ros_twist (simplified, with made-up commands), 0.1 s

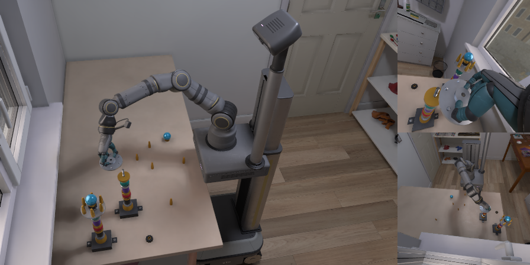R 563 175 308, -22 16 -96, 61 79 0, 17, tips 13 18 91, 14 58 92, 5 38 53. Base. Camera 467 1190 1453, -17 -69 -70, -98 19 5

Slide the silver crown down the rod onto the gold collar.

twist: {linear: {x: -0.083, y: 0.062, z: -0.006}, angular: {x: 0.00, y: 0.00, z: 0.00}}
gripper: {position: 0.002}
thumb: {thumb_x: 0.000, thumb_y: 0.000, thumb_z: 0.000}
index: {index_x: 0.000, index_y: 0.000, index_z: 0.000}
middle: {middle_x: 0.000, middle_y: 0.000, middle_z: 0.000}
cmd_vel: {linear: {x: 0.000, y: 0.000}, angular: {z: 0.00}}
